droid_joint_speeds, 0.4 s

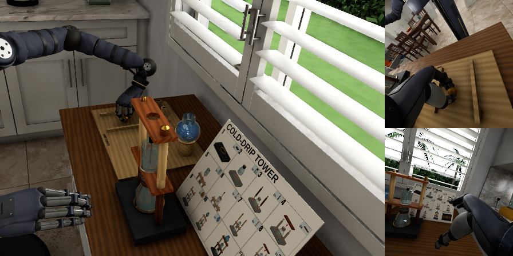R joints 67 66 -61 112 -93 25 -160, 578 -166 1040, 30 61 -73, 77 30 57, 96, tips 15 -12 123, 21 106 124, 4 106 125, -13 107 122, -28 104 102. L joints 31 83 -46 71 119 -95 -127, 344 550 791, 1 0 -100, 34 94 0, 14, tips 15 -30 124, 24 -60 125, 6 -59 126, -10 -40 62, -21 -39 57. Torso joints 613. Base. Camera 916 -548 1562, -21 81 -55, 94 31 10

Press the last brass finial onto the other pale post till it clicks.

[0.00, 0.00, 0.00, 0.00, 0.00, 0.00, 0.00, 0.00, 0.000, 0.000, 0.000, 0.000, 0.000, 0.000, 0.000, 0.000, 0.000, 0.000, 0.000, 0.000, 0.000, 0.000, 0.000, 0.03, 0.06, 0.03, 0.06, 0.02, -0.06, 0.05, 1.00, 0.000, 0.000, 0.000, 0.000, 0.000, 0.000, 0.001, 0.003, 0.000, 0.001, -0.002, -0.009, 0.000, 0.000, -0.008, 0.000, 0.000, 0.000, 0.000]
